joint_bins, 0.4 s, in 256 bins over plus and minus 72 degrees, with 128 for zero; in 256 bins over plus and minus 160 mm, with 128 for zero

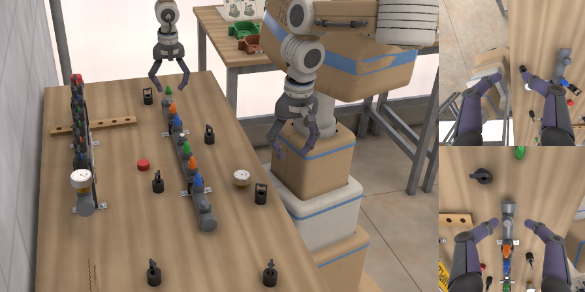R joints 103 43 -118 118 -69 -1 -4, 335 -294 89, 0 0 -100, -97 25 0, 45, tips 0 -31 146, 0 30 146. L joints 121 43 -115 136 -72 12 -13, 289 271 180, 1 0 -100, 97 -24 1, 35, tips 0 26 146, 0 -26 147. Torso joints 569. Base. Camera 887 1036 840, -40 -73 -56, -88 47 1

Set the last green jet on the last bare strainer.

132 160 120 132 126 124 99 92 128 128 128 128 128 128 128 128 128 128 128 128 128 71 128 128 128 128 128 128 129 128 128 128
